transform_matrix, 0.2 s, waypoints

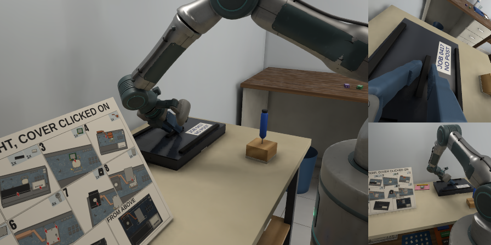R 644 -54 58, -7 -75 -66, -99 -5 16, 19. Base. Camera 54 812 471, 51 -79 -35, -84 -54 -1
matrix: 0.150 -0.986 -0.073 0.644 -0.663 -0.046 -0.748 -0.054 0.734 0.160 -0.660 0.058; gripper: 0.019
base: 0.000 0.000 0.000

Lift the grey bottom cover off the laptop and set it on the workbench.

matrix: 0.147 -0.987 -0.072 0.645 -0.666 -0.044 -0.745 -0.054 0.732 0.157 -0.663 0.056
base: 0.001 0.000 0.000
